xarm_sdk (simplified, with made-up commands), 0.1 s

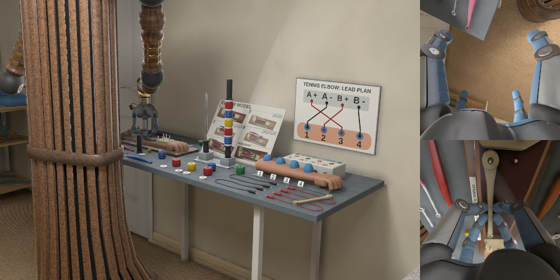R 652 119 57, 0 0 -100, 45 -89 1, 19, tips 0 -19 178, 20 2 177, 2 20 178, -19 -1 177. L 463 520 199, 9 -7 -99, -64 -77 -1, 195, tips 0 110 179, 110 0 179, 0 -110 179, -110 0 179. Base. Camera -1783 -1255 706, 90 37 -23, 38 -92 1
right.set_servo_cartesian([651.8, 119.4, 57.4, 179.7, 0.0, 26.8])
right.set_gripper_position(84)
right.move_thumb(0.0, -19.3, 177.9)
right.move_index(19.6, 1.8, 177.5)
right.move_middle(1.9, 19.5, 177.5)
right.move_ring(-19.0, -1.0, 177.5)
left.set_servo_cartesian([463.3, 520.3, 198.7, -179.5, -6.6, -40.1])
left.set_gripper_position(850)
left.move_thumb(0.0, 109.8, 178.8)
left.move_index(109.9, 0.0, 178.8)
left.move_middle(0.0, -109.8, 178.8)
left.move_ring(-109.9, 0.0, 178.8)
base.move(0.0, 0.0, 0.0)

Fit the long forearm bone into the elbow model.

right.set_servo_cartesian([652.2, 119.1, 56.5, 179.7, 0.0, 26.8])
right.set_gripper_position(156)
right.move_thumb(0.0, -30.3, 178.9)
right.move_index(30.6, -0.2, 178.5)
right.move_middle(-0.1, 30.5, 178.5)
right.move_ring(-30.0, 0.0, 178.5)
base.move(-0.1, 0.0, 0.0)
